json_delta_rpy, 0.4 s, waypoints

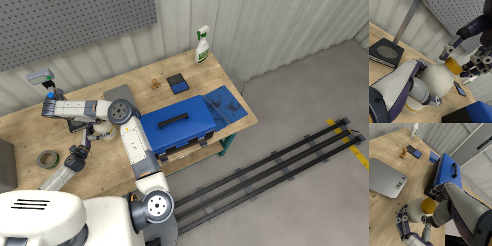R 559 8 215, 0 0 -100, 4 -100 0, 56, tips 15 11 124, 23 82 125, 6 82 126, -10 40 66, -22 39 60. L 558 9 127, 35 -91 -21, -93 -36 0, 81, tips 15 1 124, 21 -95 126, 4 -96 125, -13 -95 121, -28 -93 108. Base. Camera 5 -296 1130, 41 -11 -90, -27 -96 -1

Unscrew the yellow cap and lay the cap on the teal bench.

{"right": {"position": {"x": 0.0, "y": 0.1, "z": 0.2}, "grip": 0.56, "thumb": {"thumb_x": 0.1, "thumb_y": 2.3, "thumb_z": 0.0}, "index": {"index_x": 0.0, "index_y": -2.4, "index_z": 0.0}, "middle": {"middle_x": 0.0, "middle_y": -3.0, "middle_z": -0.5}, "ring": {"ring_x": -0.2, "ring_y": -0.4, "ring_z": -0.1}, "little": {"little_x": 0.3, "little_y": 0.0, "little_z": -0.2}}, "left": {"position": {"x": 0.1, "y": 0.6, "z": 0.1}, "rotation": {"roll": 0.0, "pitch": 0.0, "yaw": 0.1}, "grip": 0.69, "thumb": {"thumb_x": 3.1, "thumb_y": -53.5, "thumb_z": -9.9}, "index": {"index_x": -1.1, "index_y": 28.0, "index_z": -1.0}, "middle": {"middle_x": -0.1, "middle_y": 15.4, "middle_z": -1.0}, "ring": {"ring_x": 0.1, "ring_y": 6.8, "ring_z": 0.9}, "little": {"little_x": 0.0, "little_y": 0.2, "little_z": 0.1}}, "base": {"forward": 0.0, "left": -0.1, "turn_left": 0.0}}
